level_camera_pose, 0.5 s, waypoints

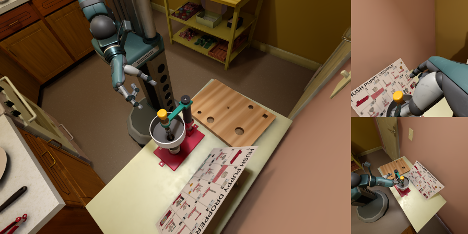R -137 402 335, 73 62 -30, -38 0 -93, 54, tips 15 0 124, 15 94 125, 6 44 74. Base. Camera 788, -10 85 52, 99 11 0
R466601334573562470462500407054t500500500i500500500m500500500 B500500500

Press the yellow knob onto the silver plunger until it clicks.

R462594340573562470462500407054t500499500
